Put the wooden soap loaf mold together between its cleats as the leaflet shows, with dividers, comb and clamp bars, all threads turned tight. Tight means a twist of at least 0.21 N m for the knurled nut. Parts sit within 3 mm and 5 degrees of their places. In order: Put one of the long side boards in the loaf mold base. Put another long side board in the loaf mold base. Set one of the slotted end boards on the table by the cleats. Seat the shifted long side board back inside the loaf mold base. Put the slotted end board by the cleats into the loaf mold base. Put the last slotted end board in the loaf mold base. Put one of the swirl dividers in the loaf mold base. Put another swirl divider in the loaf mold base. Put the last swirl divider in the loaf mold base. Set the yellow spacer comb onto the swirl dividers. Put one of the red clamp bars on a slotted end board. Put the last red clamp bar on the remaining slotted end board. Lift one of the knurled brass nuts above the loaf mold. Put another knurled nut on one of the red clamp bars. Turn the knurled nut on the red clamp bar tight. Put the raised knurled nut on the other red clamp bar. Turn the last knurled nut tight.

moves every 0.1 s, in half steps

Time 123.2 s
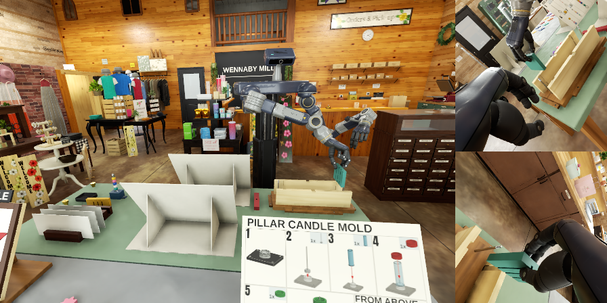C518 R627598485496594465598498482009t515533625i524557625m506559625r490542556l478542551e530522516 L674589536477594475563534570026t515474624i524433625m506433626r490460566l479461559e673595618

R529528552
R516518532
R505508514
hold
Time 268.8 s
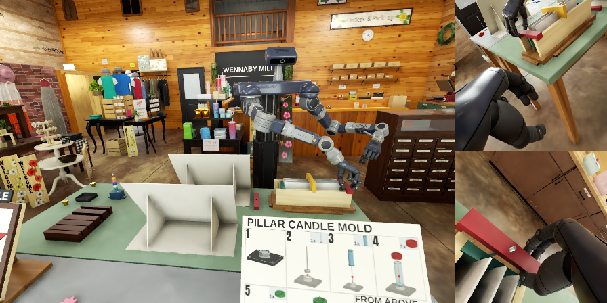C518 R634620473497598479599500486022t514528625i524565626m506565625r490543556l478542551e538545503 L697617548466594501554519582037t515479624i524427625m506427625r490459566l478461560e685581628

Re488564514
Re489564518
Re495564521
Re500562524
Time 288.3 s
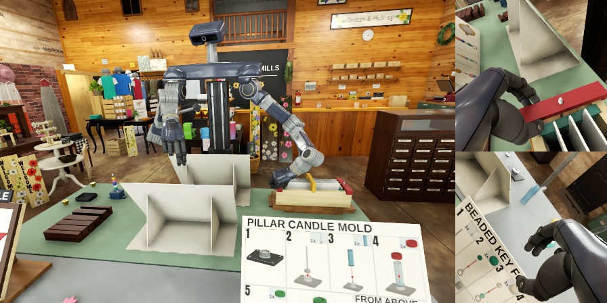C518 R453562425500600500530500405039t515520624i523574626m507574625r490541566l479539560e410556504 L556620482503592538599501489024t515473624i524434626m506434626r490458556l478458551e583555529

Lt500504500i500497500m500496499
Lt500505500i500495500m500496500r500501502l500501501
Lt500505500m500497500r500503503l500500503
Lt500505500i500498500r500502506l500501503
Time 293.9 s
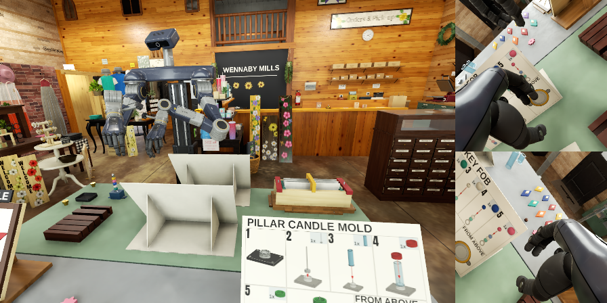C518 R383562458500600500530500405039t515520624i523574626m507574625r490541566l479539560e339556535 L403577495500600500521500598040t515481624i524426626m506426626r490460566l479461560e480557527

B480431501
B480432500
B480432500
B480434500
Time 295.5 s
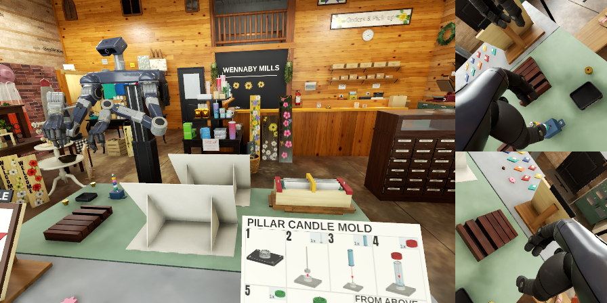C518 R295562496501600499531499405039t515520624i523574626m507574625r490541566l479539560e250556573 L314577533500600500521500598040t515481624i524426626m506426626r490460566l479461560e391557565

B496488500
B499494500
hold
hold
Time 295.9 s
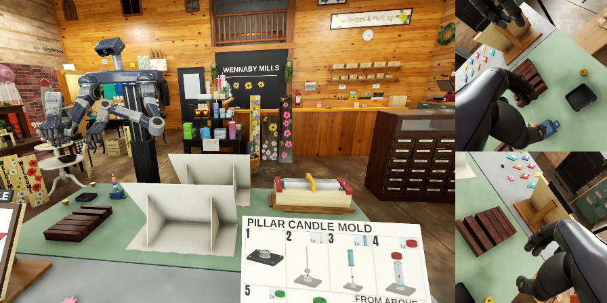C518 R291562498500600499531499405039t515520624i523574626m507574625r490541566l479539560e246556574 L310577535500600500520500598040t515481624i524426626m506426626r490460566l479461560e388557567

hold
hold
hold
hold
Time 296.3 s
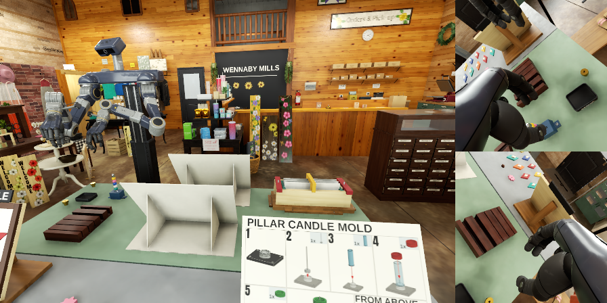C518 R291562497500600500531500405039t515520624i523574626m507574625r490541566l479539560e247556574 L311577534500600500520500598040t515481624i524426626m506426626r490460566l479461560e388557567

hold
hold
hold
R500504503 L501504501
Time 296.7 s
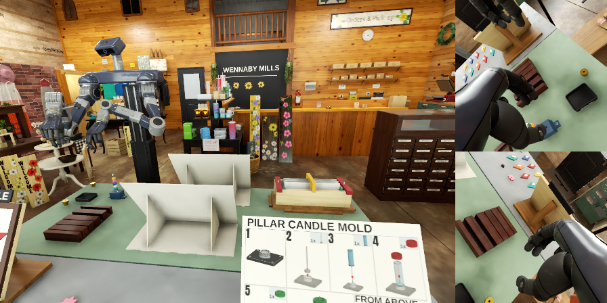C518 R291562498500600500531500405039t515520624i523574626m507574625r490541566l479539560e246556574 L311577534500600500521500598040t515481624i524426626m506426626r490460566l479461560e388557567

R500518503e500518500 L500518503e500518500
R500534503e501534499 L498536504e500536500
R500544503e500544500 L500546503e501544501
R500544503e500542500 L500544500e501544501
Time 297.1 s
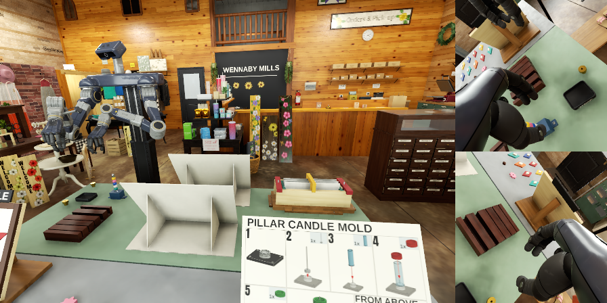C518 R291569498500600499531499405039t515520624i523574626m507574625r490541566l479539560e247563575 L311584535500600500521500598040t515481624i524426626m506426626r490460566l479461560e389564567

R500540503e499540499 L500538503e499540499
R500524503e500530494 L500524503e497530494
hold
R500498503
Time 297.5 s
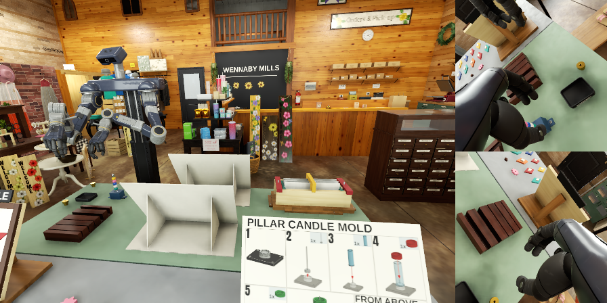C518 R291575498500600500531500405039t515520624i523574626m507574625r490541566l479539560e246570574 L311590534500600500520500598040t515481624i524426626m506426626r490460566l479461560e388570566

hold
hold
hold
L498512521
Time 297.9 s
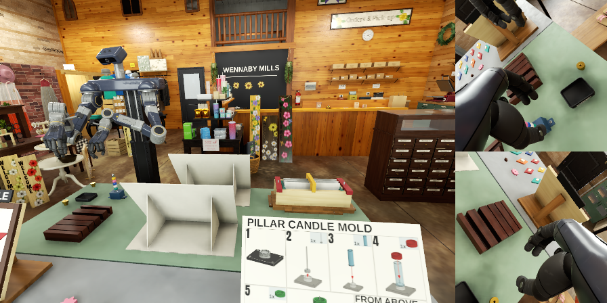C518 R291575498500600500531499405039t515520624i523574626m507574625r490541566l479539560e246569574 L311589534500600500521500598040t515481624i524426626m506426626r490460566l479461560e388570567

L495526542
L492540562
L488552576500502500500e500528533
L478560580
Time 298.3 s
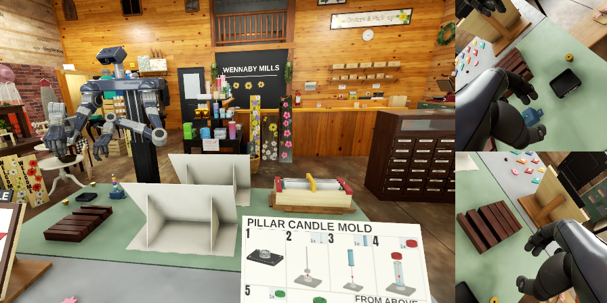C518 R291575498500600500531500405039t515520624i523574626m507574625r490541566l479539560e246569574 L309598547500600500521500598040t515481624i524426626m506426626r490460566l479461560e388576573

L470566574
L457572559
L443574542
L433572521e445516505
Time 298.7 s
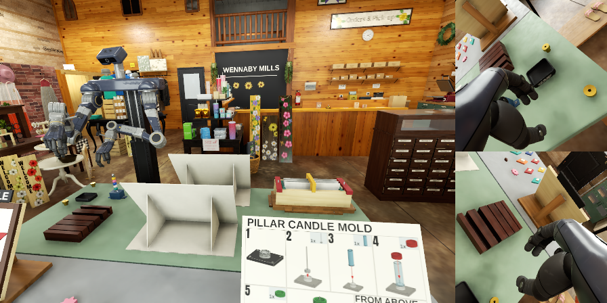C518 R291575498500600500531500405039t515520624i523574626m507574625r490541566l479539560e247569574 L300614559500600500521500598040t515481624i524426626m506426626r490460566l479461560e382582578

L425570504e438510495
L423564490e434504490
L424556480e435498486
L437542479
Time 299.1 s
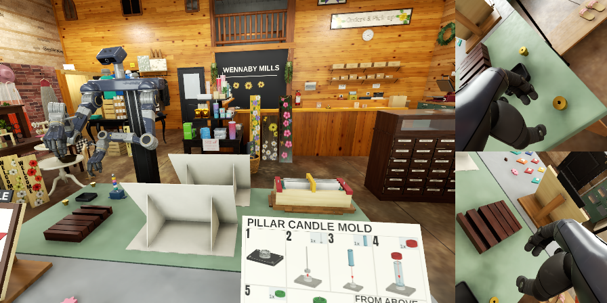C518 R291575498500600500531500405039t515520624i523574626m507574625r490541566l479539560e247569574 L283628558500600500522500598040t515481624i524426626m506426626r490460566l479461560e367583577

L455528484
L478512491
hold
hold
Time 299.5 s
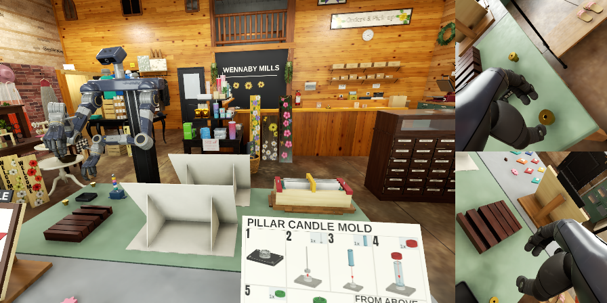C518 R291575498500600500531499405039t515520624i523574626m507574625r490541566l479539560e246569574 L277632555500600500521500598040t515481624i524426626m506426626r490460566l479461560e362582575

L501498501
L501500501
L501510501
L501520501
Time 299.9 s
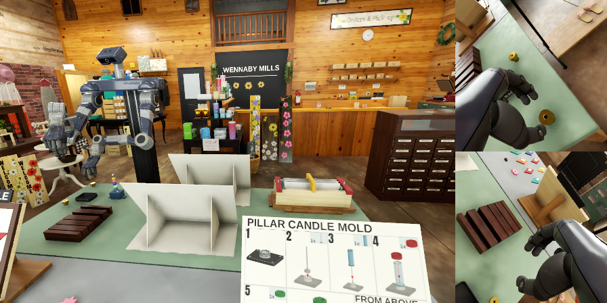C518 R291575498500600500531499405039t515520624i523574626m507574625r490541566l479539560e246569574 L277633555500600500521500598040t515481624i524426626m506426626r490460566l479461560e362582576

L503528500
L503532500
L503532500
L501528501
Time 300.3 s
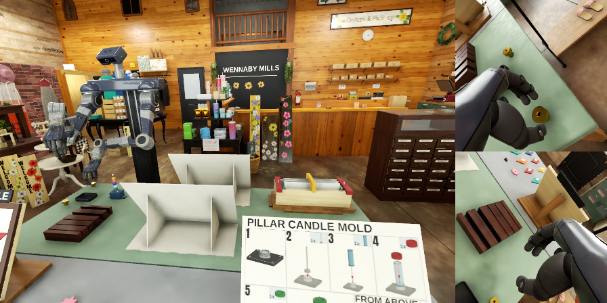C518 R291575498500600500531499405039t515520624i523574626m507574625r490541566l479539560e246569574 L277640555500600500521500598040t515481624i524426626m506426626r490460566l479461560e362584577

L501520501e497498497
L500512503
hold
L501500501
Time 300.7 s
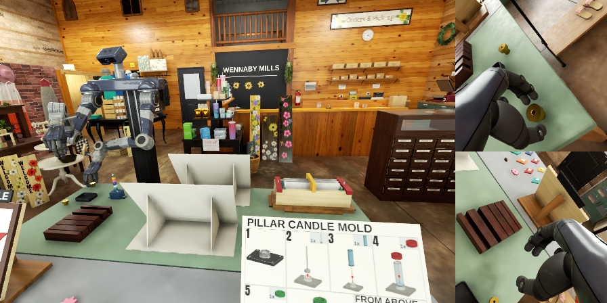C518 R291575498500600500531499405039t515520624i523574626m507574625r490541566l479539560e246569574 L277643555500600500522500598040t515481624i524426626m506426626r490460566l479461560e362584577

L501500501t500496500i500506499m500505499
Lt500495500i500507499
Lt500495500m500505500
Lt500496500i500504500m500504500
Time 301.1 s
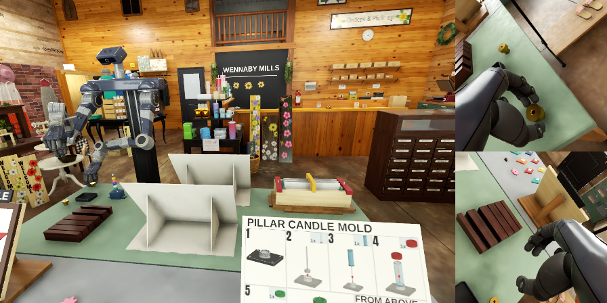C518 R291575498500600500531499405039t515520624i523574626m507574625r490541566l479539560e246569574 L277643555500600500521500598029t515476624i524432625m506431625r490460566l479461560e362584577

Lt500496500i500504500m500504500
Lt500496500i500504500m500505500
Lt500496500i500504500m500504500
Lt500501500i500504500m500504500
Lt500498500i499500500m500501500
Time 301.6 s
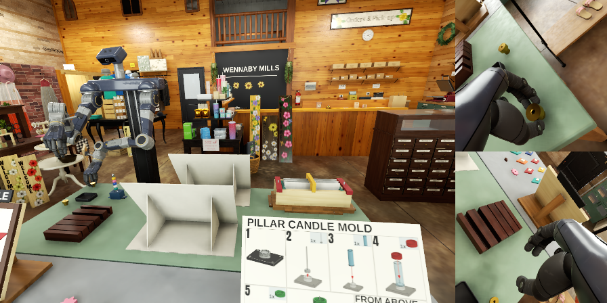C518 R291575498500600500531499405039t515520624i523574626m507574625r490541566l479539560e246569574 L277643555500600500521500598022t515474625i524436625m506436625r490460566l479461560e362584577

Lt500493498i499501499m500502499r500500499l500500499
Lt501489498i499502499m500502499r500500497l500500497
hold
Li500505499m500504498r500500497
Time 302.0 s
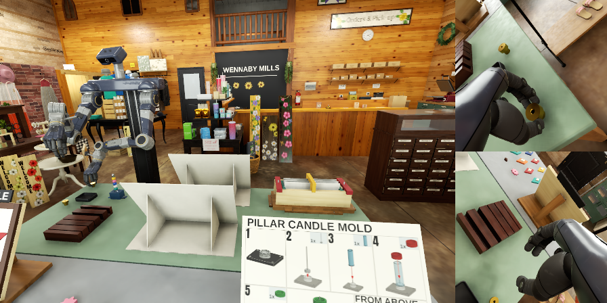C518 R291575498500600500531499405039t515520624i523574626m507574625r490541566l479539560e246569574 L277643555500600500521500598021t516472624i523436625m506436625r490460563l479460557e362584577

Lt500492498m500505498r500500497l501500498
Ll501499498
Lr500500497l501499498
Li499504499r500500497l500500498
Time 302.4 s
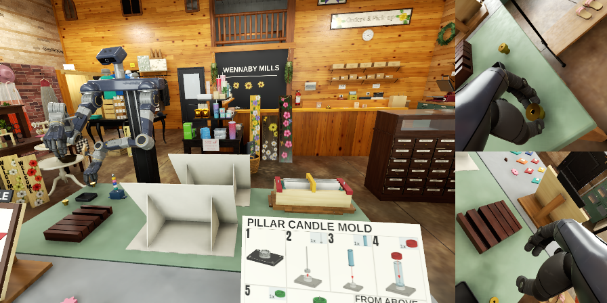C518 R291575498500600500531499405039t515520624i523574626m507574625r490541566l479539560e246569574 L277643555500600500521500598020t515472624i524437625m507436625r490460560l479460555e362584577

L501498501
Lr500499498l500500498
hold
hold
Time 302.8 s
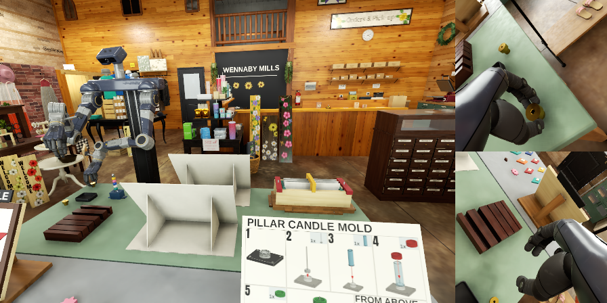C518 R291575498500600500531499405039t515520624i523574626m507574625r490541566l479539560e246569574 L277643555500600500521500598020t515472624i524437625m507436625r491459558l479460553e362584577

L504480502r499499499l500499499
L506460500
L513444496
R500502503 L526436490r500499499l500499499
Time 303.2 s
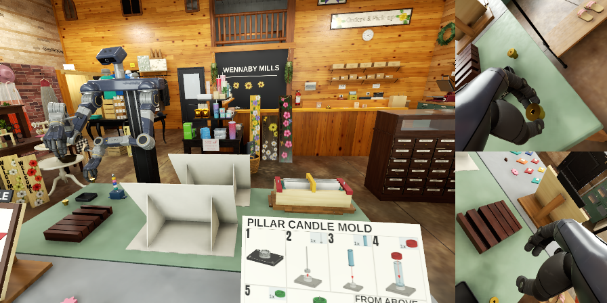C518 R291575498500600500531499405039t515520624i523574626m507574625r490541566l479539560e246569574 L279634554499600500521500598020t515472624i524437625m507436625r490459557l478459552e364583577

R496516504 L548440478500498500500e544494492
R488536505 L568450465e562492497
R481558506500502500500 L580456456500498500500e572492504
R479574506 L583460454500496500500e573488506
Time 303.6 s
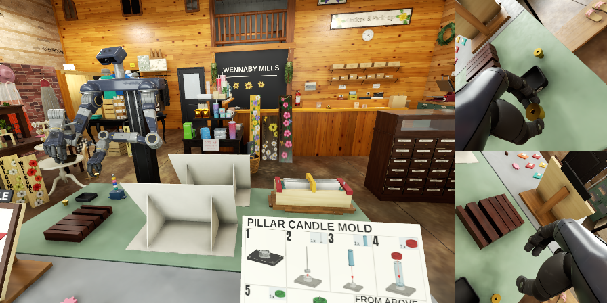C518 R288583498500600500530500405039t515520624i523574626m507574625r490541566l479539560e245574579 L292624547499600500520500598020t515472624i524437625m507436625r490458556l478458551e377582577

R474584507 L581460449e569484504
R473588509 L580458445500498500500e565478500
R471588510 L575456439500496500500
R470588509 L571458435
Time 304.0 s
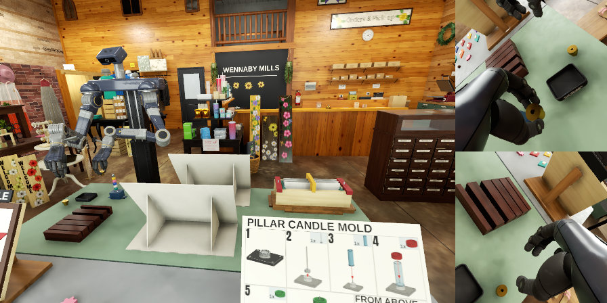C518 R282604500501600500530500405039t515520624i523574626m507574625r490541566l479539560e244582589 L311614533499600500517501598020t515472624i524437625m507436625r490458556l478458551e391578578

R471588507 L562456429500496500500
R471588507 L555456424e532466479
R471586507 L549456420499496499500e524460470
R473580509 L542456415e515460467
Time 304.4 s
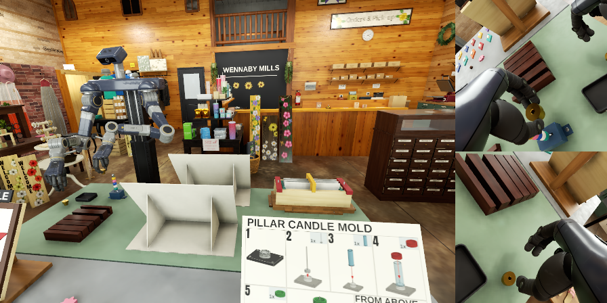C518 R275624501501600500530500405039t515520624i523574626m507574625r490541566l479539560e245586598 L323605515499600499515501599020t515472624i524437625m507436625r490458556l478458551e399571574

R480564508 L533456412500498500500e506462462
R486544505 L528456409499496501500e497460459
R490522504 L522458406e491456454
R497506503 L517458406499498501500e484456453
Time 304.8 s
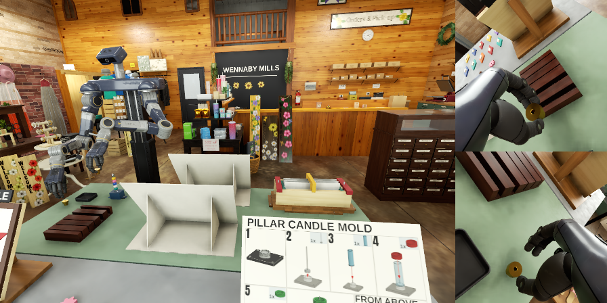C518 R273632501501600500530500405039t515520624i523574626m507574625r490541566l479539560e245588601 L329597497499600500513501599020t515472624i524437625m507436625r490458556l478458551e399562565

L512460410499496501500e476456454
L509462415
L506468432497498500500
L505478452
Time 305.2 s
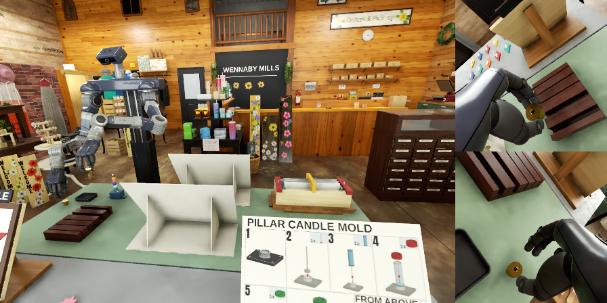C518 R273632501500600500530500405039t515520624i523574626m507574625r490541566l479539560e245588601 L331589477498600499511501599020t515472624i524437625m507436625r490458556l478458551e394553556

L502488476
L500494494
hold
hold
hold
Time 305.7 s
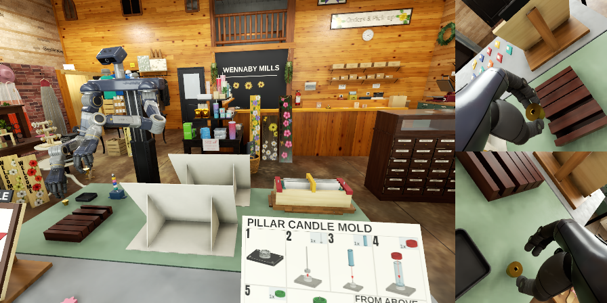C518 R273632501500600500530500405039t515520624i523574626m507574625r490541566l479539560e245588602 L331588475498600499511501599020t515472624i524437625m507436625r490458556l478458551e392551555

hold
hold
L500500503
R501498501
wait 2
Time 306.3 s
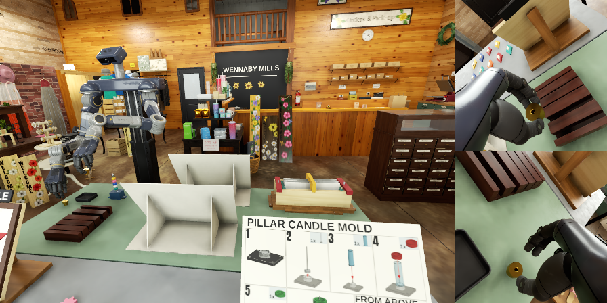C518 R273632501500600500530500405039t515520624i523574626m507574625r490541566l479539560e245588601 L331588474498600499511501599020t515472624i524437625m507436625r490458556l478458551e392552555

hold
R499510501
R499520501501500501500
R500528503
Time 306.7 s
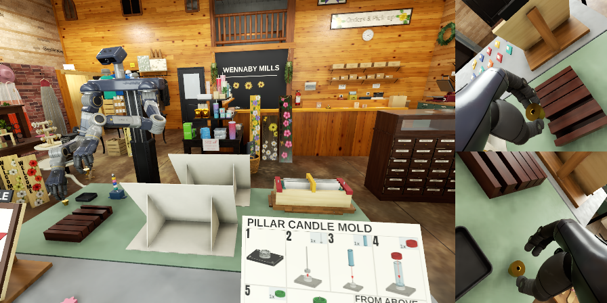C518 R273635501500600500530500405039t515520624i523574626m507574625r490541566l479539560e245588601 L331588474498600499511501599020t515472624i524437625m507436625r490458556l478458551e392552555

R500532503
R500532503
R498526504
R500520503
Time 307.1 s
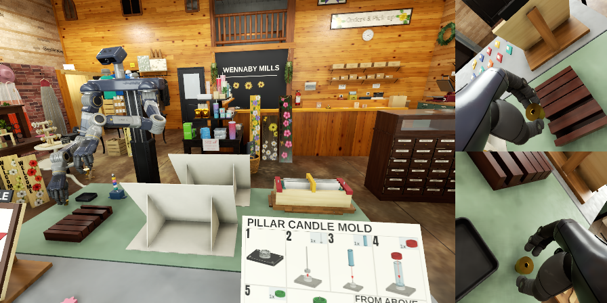C518 R273642501500600501530501405039t515520624i523574626m507574625r490541566l479539560e246588601 L331588474498600499511501599020t515472624i524437625m507436625r490458556l478458551e392552555

R500514503
hold
hold
Rt500503501i500495500m500496500
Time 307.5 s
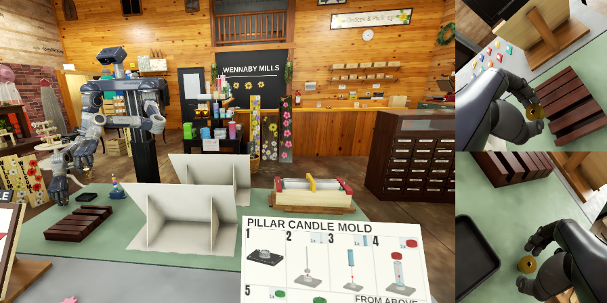C518 R273643501500600500530500405039t515520624i523574626m507574625r490541566l479539560e246588602 L331588474498600499511502599020t515472624i524437625m507436625r490458556l478458551e392552555

Rt500504501i500494500m500495500
Rt500504500m500495500
Rt500506500i500494500m500495500
Rt500506500i500494500m500495500
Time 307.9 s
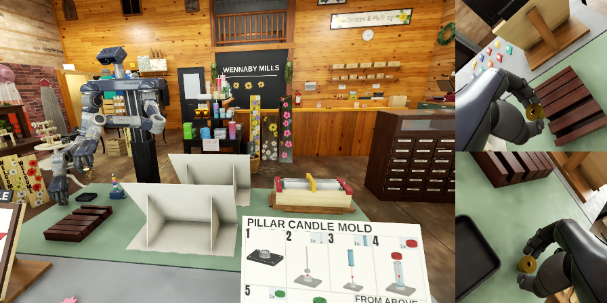C518 R273643501500600500530500405027t515525625i523567626m507567625r490541566l479539560e246588602 L331588474498600499511501599020t515472624i524437625m507436625r490458556l478458551e392552555

Ri500494500m500495500
Rt500500499i500494500m500495500
Ri500499500m500495500
Rt500504499i500497499m500499499
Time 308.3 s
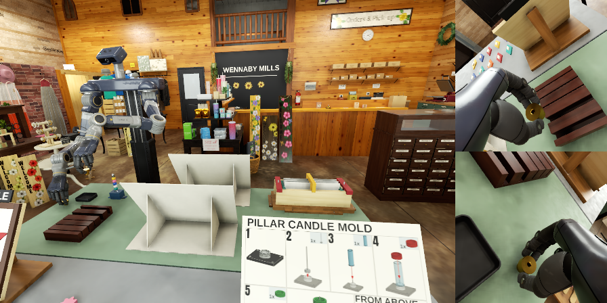C518 R273643501500600500530500405023t515525624i524563626m507562626r490541566l479539560e246588602 L331588474498600499511501599020t515472624i524437625m507436625r490458556l478458551e392552555

Rt501510499i500497499m499499499r500500499l500500499
Rt501512498i500496499r500500497l500500497
Rt501509498
Rm500498499r500500497
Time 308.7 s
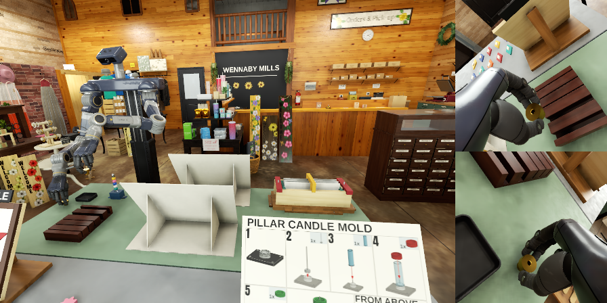C518 R273643501500600500530500405020t515528624i524564626m506563625r490541563l479539557e246588602 L331588475498600499511502599020t515472624i524437625m507436625r490458556l478458551e392552555

Ri499494498r500500497l501501497
hold
R501496501r500500497
R500478500500502500500l500501498 L498498504
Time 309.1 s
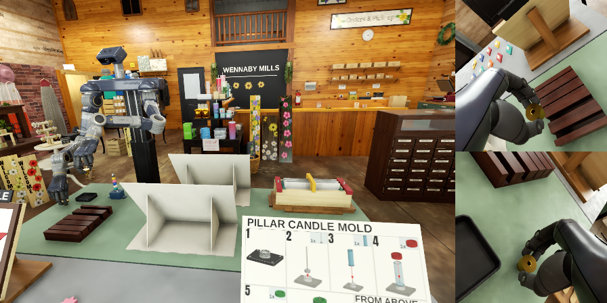C518 R273643501500600501530501405020t515528624i524563626m506563625r490541560l479540554e246588602 L331588474498600499511501599020t515472624i524437625m507436625r490458556l478458551e392552555

R499456499t501508498r500501498 L497496506
R498430491500506500500
R496412484500512500500t501509498m500497499r499501498l500501499 L497496503
R497400479497514500500t502510498i498494498l500501499
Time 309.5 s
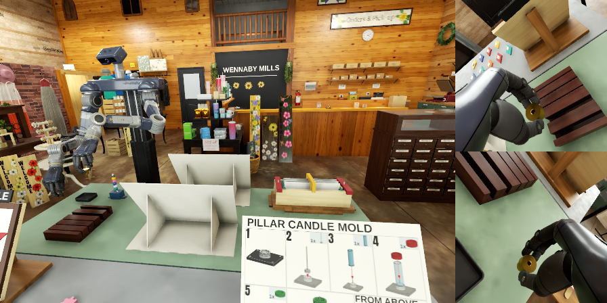C518 R272627498500600500524500403020t515528624i524563626m506563625r490542558l479541553e246587599 L331588475498600499511502599020t515472624i524437625m507436625r490458556l478458551e392552555

R497396476499516499500r499501498l500501498
R495394474500518500500e487468447
R497394473500518500500i499493498l500500499
R495394474500516500500
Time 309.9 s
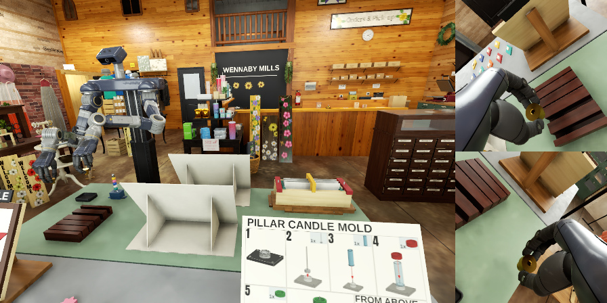C518 R272604492500600499511499401020t515528624i524563626m506563625r490542557l478542551e244581589 L331588475498600499511501599020t515472624i524437625m507436625r490458556l478458551e392551555

R497394473499516499500
R497392473497518500500
R497394476499518501500
R497398476500516500500
